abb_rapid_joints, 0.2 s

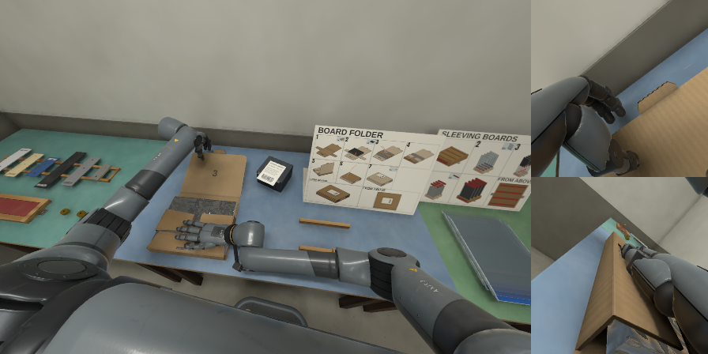R joints 40 12 -91 91 27 -15 14, 300 274 773, -1 42 -91, 0 91 42, 27, tips 53 104 74, 33 143 96, 6 153 101, -22 144 97. L joints 22 45 -14 84 37 -61 19, 657 413 873, 0 -1 -100, -100 -9 0, 50, tips 17 -14 124, 27 -80 124, 6 -82 124, -15 -79 121. Torso joints 670. Base. Head 12 50. Camera 124 15 1421, 63 13 -77, 21 -98 0
T_ROB_R: MoveAbsJ [40.0,12.5,-90.8,90.8,26.9,-15.0,14.2], vmax, fine, tool0;
T_ROB_R: g_MoveTo 27.3;
T_ROB_R: Set_thumb [53.2,104.3,73.7];
T_ROB_R: Set_index [33.4,143.0,96.1];
T_ROB_R: Set_middle [5.6,153.2,101.2];
T_ROB_R: Set_ring [-21.9,144.4,96.6];
T_ROB_L: MoveAbsJ [22.3,44.9,-13.8,83.6,37.4,-61.2,19.2], vmax, fine, tool0;
T_ROB_L: g_MoveTo 50.4;
T_ROB_L: Set_thumb [17.2,-13.9,123.8];
T_ROB_L: Set_index [26.5,-79.8,124.4];
T_ROB_L: Set_middle [5.6,-81.8,124.5];
T_ROB_L: Set_ring [-15.5,-79.2,121.3];
Set_torso [670.2];
Set_base [0.0,0.0,0.0];
Set_head [12.1,50.1];

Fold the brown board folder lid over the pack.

T_ROB_R: MoveAbsJ [40.6,11.7,-91.6,89.3,27.3,-17.0,14.3], vmax, fine, tool0;
T_ROB_R: g_MoveTo 12.5;
T_ROB_R: Set_thumb [52.7,104.4,74.2];
T_ROB_R: Set_index [32.4,136.9,102.7];
T_ROB_R: Set_middle [5.6,147.0,108.0];
T_ROB_R: Set_ring [-20.9,141.3,100.5];
T_ROB_L: MoveAbsJ [26.9,44.4,-15.9,76.2,40.6,-63.6,16.0], vmax, fine, tool0;
T_ROB_L: g_MoveTo 45.5;
T_ROB_L: Set_thumb [17.2,-16.6,123.3];
T_ROB_L: Set_index [26.5,-76.5,124.4];
T_ROB_L: Set_middle [5.6,-77.6,124.5];
T_ROB_L: Set_ring [-15.1,-77.3,121.2];
Set_base [-0.1,0.0,0.0];
Set_head [11.9,50.0];
